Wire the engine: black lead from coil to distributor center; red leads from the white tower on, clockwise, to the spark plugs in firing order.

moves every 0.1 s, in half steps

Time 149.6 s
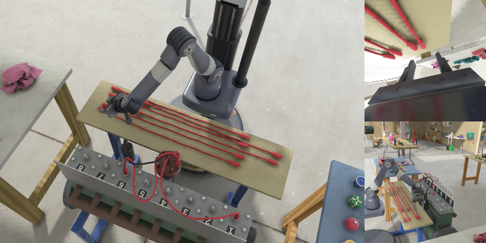C560 R420838462435566538450500413055e509745480

R490512519508492514500
R495506512504496507500
hold
hold
hold
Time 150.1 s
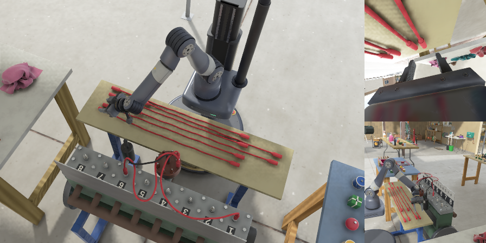C560 R419839464431562538452500412055e508746480

R496506500499498498475
R489516502498496497500
R489528504498496497500
R489534504
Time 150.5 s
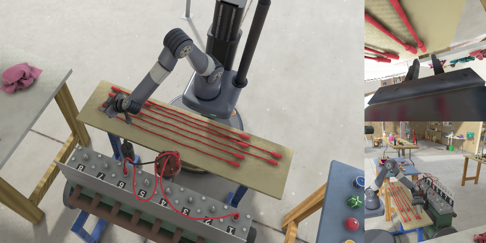C560 R416844464431563535454500411030e506747480

R492534502499498498500
R497526502
R501518502
R500512500
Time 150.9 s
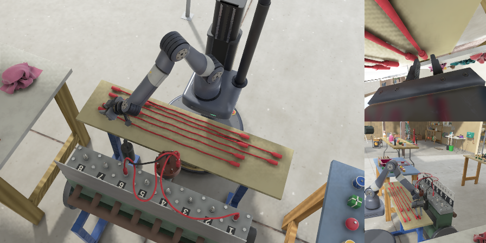C560 R416849465431564535455500411030e502750478

R498506497
R496502493
R499502494
R501506497
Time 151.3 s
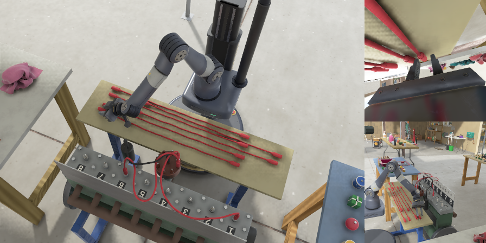C560 R415850463431564535455500411030e501751477

R500508500
R500510500
hold
hold
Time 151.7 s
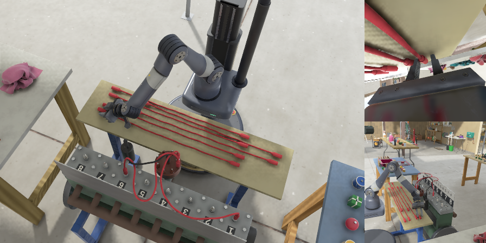C560 R415852463431564535455500411030e500752476

hold
R501500502500500500470
hold
hold
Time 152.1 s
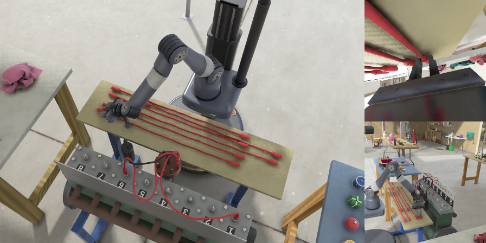C560 R415852463431564535455500411018e500752476

hold
hold
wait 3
R501484502
R503466501499502498500
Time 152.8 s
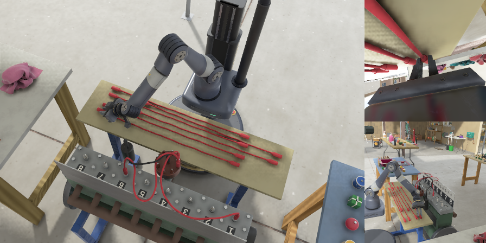C560 R415851463431564535455500411016e501751477

R513448495497510495500
R525442488495520491500
R536444482492526486500
R543450479488530484500
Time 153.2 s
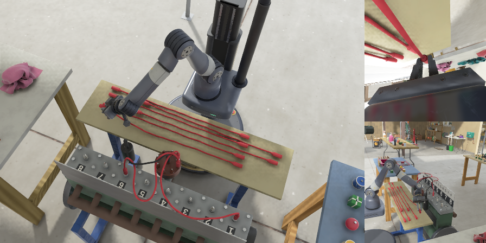C560 R421838460443571541442500419016e507747479

R547452477485532483500
R550450475485532483500
R552448474486532485500
R554446473485532486500
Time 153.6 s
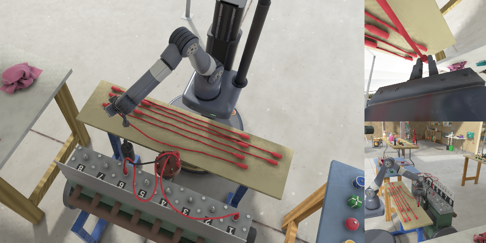C560 R432828455462581544424500435016e511745479

R556448472483532487500
R560454472484534488500
R562468471482534489500
R564480470482532489500
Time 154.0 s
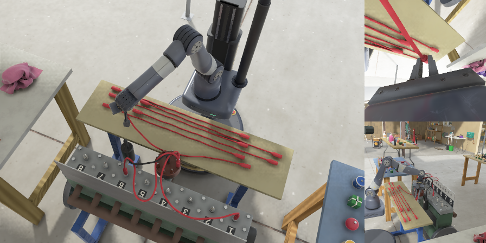C560 R445819448479589540411499455016e515743480

R563490468481532490500
R563498468480532493500
R561500469480532493500
R559500470480532493500
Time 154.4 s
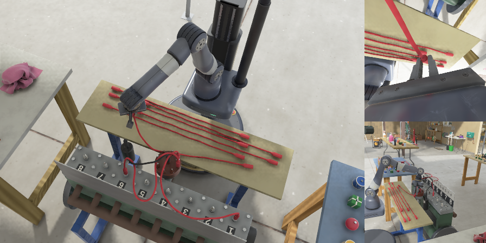C560 R459819441493595530402500478016e519741482

R557500471479532496500
R556500472478532499500
R556498472478532499500
R554500473478532499500
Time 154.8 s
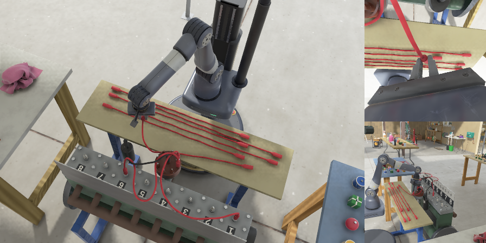C560 R469819436499598517400499499016e524738485

R556500472479532500500
R553500472480532502500
R555500471479532503500
R555498471478532506500
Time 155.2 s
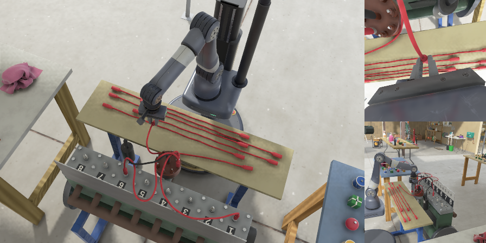C560 R483819428499600500403499526016e531735491

R553498472478532506500
R553500472481532507500
R553500472482532508500
R551498473482530508500
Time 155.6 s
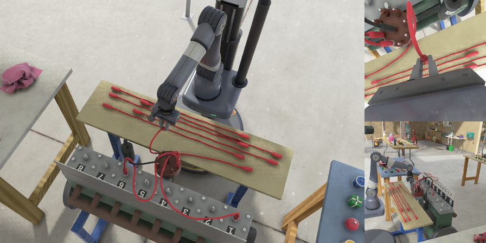C560 R494819422492599487413499549016e539733497

R551498473481532511500
R550498471482532513500
R550498471484532512500
R547500470484532512500
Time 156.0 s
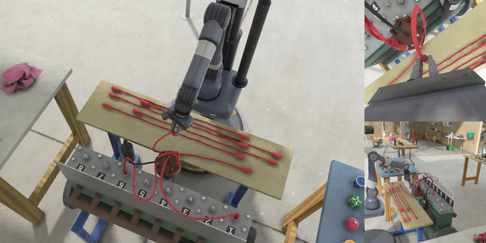C560 R505819416479595478427499568016e544732502

R547500470485532514500
R546498471487532514500
R543500470487532514500
R542500469487534514500
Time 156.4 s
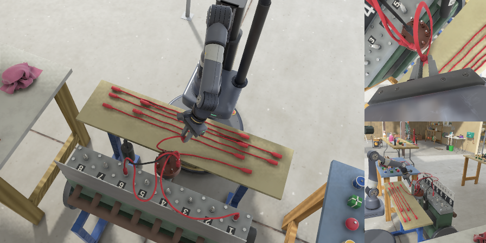C560 R515819409463590476446500584016e545732500

R539498468490534515500
R533500469492534514500
R527500466494534513500
R520498463494536513500
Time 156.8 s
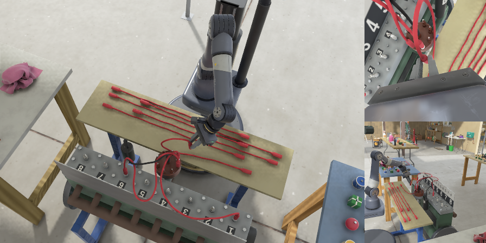C560 R522819401448584483469500595016e548734490

R513498462495536512500
R504500463497536511500
R496500461498536508500
R492500458498536508500
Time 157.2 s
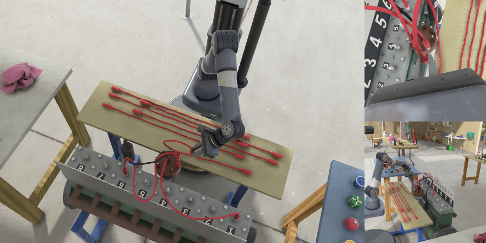C560 R523819393440580497496501600016e550739474

R486500457500538507500
R482500457500538507500
R476500459499536505500
R472500461499536505500
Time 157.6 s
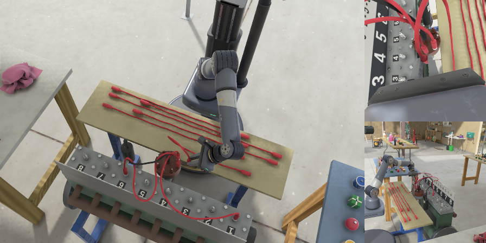C560 R519819383438577515525502597016e550749457

R463502464500536504500
R452506470501536502500
R443508485500534500500
R438510501502526499500
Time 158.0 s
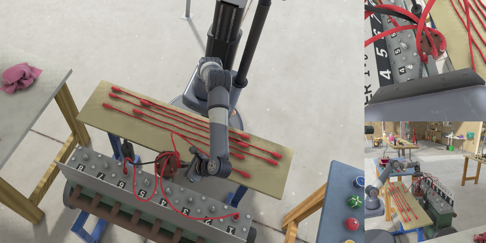C560 R510820377442576529547501588016e545761443

R450508513502516499500
R468502516
R484498512
hold
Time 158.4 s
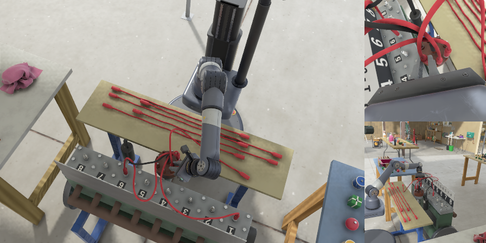C560 R502822380445576534553500585016e541762443

hold
hold
hold
hold
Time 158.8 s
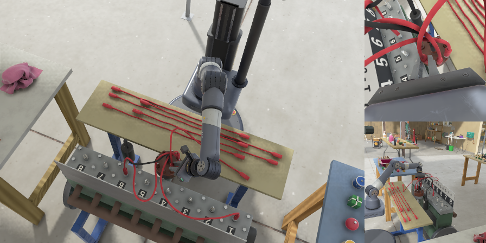C560 R502822380445576534553500585016e541762443

hold
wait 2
R498506504
R498512504
R500518504
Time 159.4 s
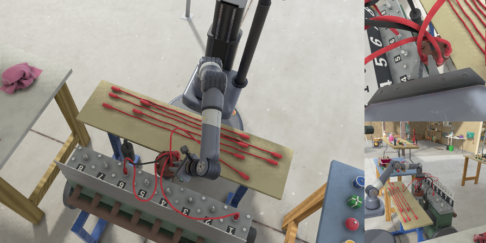C560 R502823380445576534553500585016e541762442

R500520504502500499500
R499522503
R498522501
R499522503
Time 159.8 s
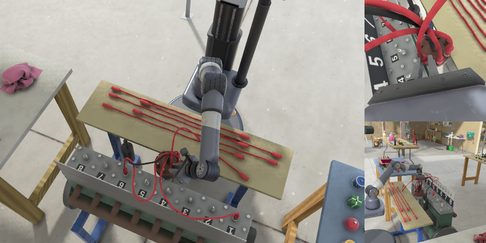C560 R502827380445576535553500585016e541763441

R499526503
R499532503
R498538504
R498536504
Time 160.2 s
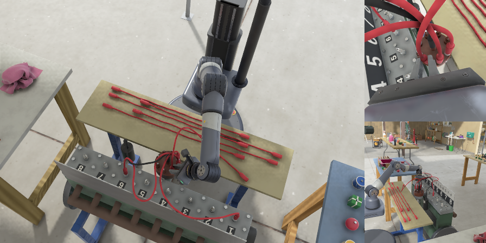C560 R502830380443575535553501585016e541764440

R498528504
R498518504
R498506504
R497502502
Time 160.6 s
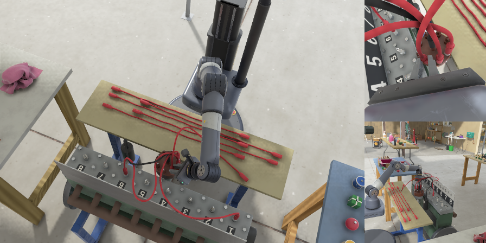C560 R502830380444575534553501585016e541764441

R498498504
hold
hold
hold
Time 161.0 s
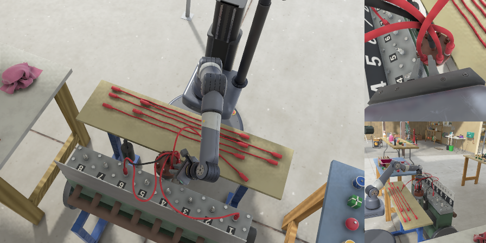C560 R502830380445576534553500585016e541764441

R499498503500500500511
hold
hold
hold
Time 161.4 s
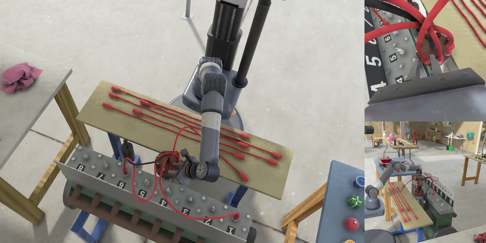C560 R502830380445576534553500585027e541763441

hold
R505490497
R514478492
R524468490500498500500
R533462490498494501500
